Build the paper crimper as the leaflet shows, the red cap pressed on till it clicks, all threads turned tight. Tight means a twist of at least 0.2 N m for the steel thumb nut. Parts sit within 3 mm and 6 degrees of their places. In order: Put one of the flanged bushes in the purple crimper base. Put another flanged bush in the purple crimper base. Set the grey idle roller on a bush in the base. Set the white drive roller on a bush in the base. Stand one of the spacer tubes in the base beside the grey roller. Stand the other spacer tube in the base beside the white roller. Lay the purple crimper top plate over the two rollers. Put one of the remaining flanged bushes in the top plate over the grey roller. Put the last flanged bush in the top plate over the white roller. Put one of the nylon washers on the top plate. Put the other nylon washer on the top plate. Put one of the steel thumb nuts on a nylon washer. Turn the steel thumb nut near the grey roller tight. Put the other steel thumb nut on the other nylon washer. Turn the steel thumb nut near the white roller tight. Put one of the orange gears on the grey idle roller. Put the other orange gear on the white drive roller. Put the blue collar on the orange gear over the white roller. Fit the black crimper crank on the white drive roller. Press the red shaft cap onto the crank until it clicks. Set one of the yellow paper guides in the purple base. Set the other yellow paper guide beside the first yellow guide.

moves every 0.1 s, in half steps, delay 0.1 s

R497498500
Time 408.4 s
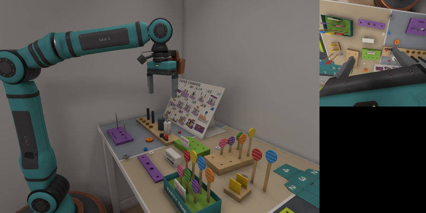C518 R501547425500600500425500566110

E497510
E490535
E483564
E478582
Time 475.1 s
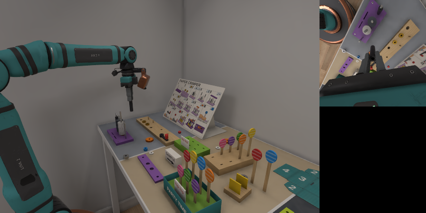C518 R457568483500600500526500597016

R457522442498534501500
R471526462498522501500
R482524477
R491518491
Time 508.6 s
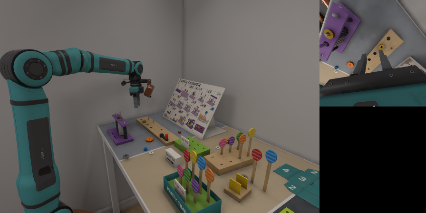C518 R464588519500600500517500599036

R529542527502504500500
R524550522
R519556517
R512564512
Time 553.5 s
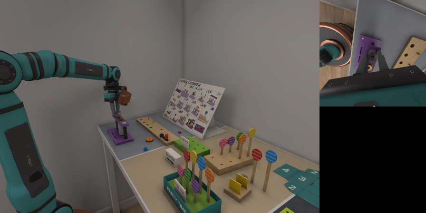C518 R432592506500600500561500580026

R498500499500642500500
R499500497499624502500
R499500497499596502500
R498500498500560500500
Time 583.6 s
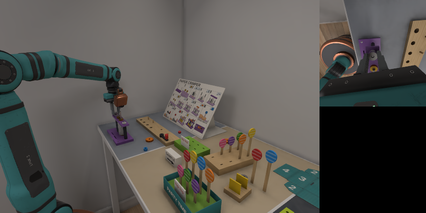C518 R432594506500600500579500561024

R498498499500504500500
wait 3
R498498499500502500510
R498498499500502500508
hold
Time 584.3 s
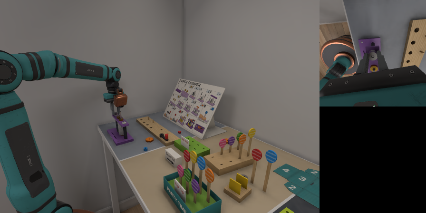C518 R432594506500600500579500561034

hold
hold
R500498497500496500500
hold
hold
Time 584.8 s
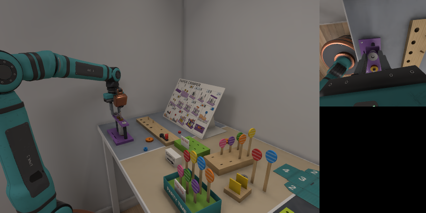C518 R432594506500600500580500561032

hold
hold
R501482498
R501466498500498500500
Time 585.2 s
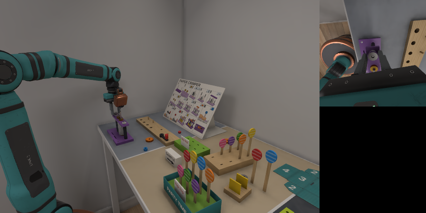C518 R432593506500600500579500562032

R505440494500496500500
R510422487502492501500
R523414477502484501500
R538414466502476501505
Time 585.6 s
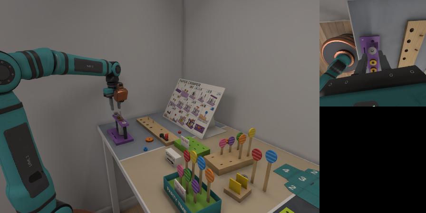C518 R433584505500600500577500564032

R554426452502466501500
R568436441500458503500
R584452428501450504500
R595464420501446504500
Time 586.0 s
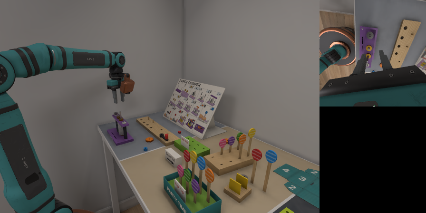C518 R444571496498600500560501580037

R599478416501442504500
R599486416500440504500
R597494418497438504500
R594498420497438503500
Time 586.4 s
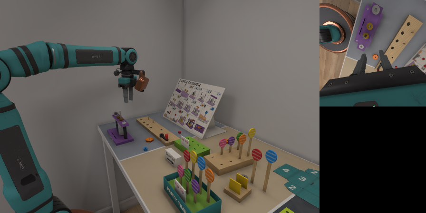C518 R460569483494600500530502595037

R591500421497438503500
R587500422497438505500
R585500425497436504500
R585498427498436504500
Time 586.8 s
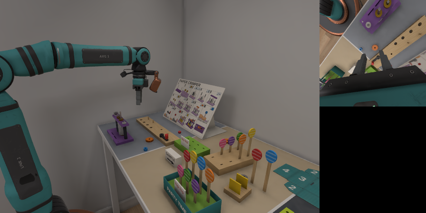C518 R475569470492600496495504600037

R584498428496438502500
R584500427496438501500
R581498429495438503500
R580498430495438503500
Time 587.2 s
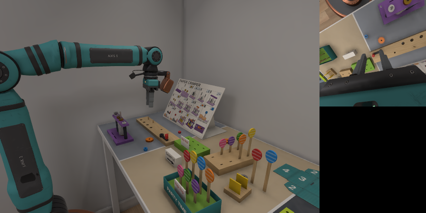C518 R489569458492599492460505592037

R581498430495438502500
R581498431495438502500
R580498431494436501500
R581498432494436501500
